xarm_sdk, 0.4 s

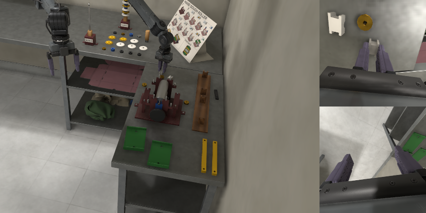R 283 -321 312, 17 -4 -98, 21 98 0, 94. L 148 353 26, 0 0 -100, -90 -45 1, 20. Base. Camera 1395 -779 1084, -57 53 -62, 61 78 10
right.set_servo_cartesian([283.0, -321.3, 312.3, 180.0, 10.0, 168.0])
right.set_gripper_position(850)
left.set_servo_cartesian([147.7, 353.5, 26.4, 179.7, 0.0, -63.5])
left.set_gripper_position(183)
base.move(0.0, 0.0, 0.0)

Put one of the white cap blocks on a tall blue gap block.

left.set_servo_cartesian([147.3, 352.6, 30.9, 179.7, 0.0, -63.5])
left.set_gripper_position(1)
base.move(-0.1, 0.1, 0.0)
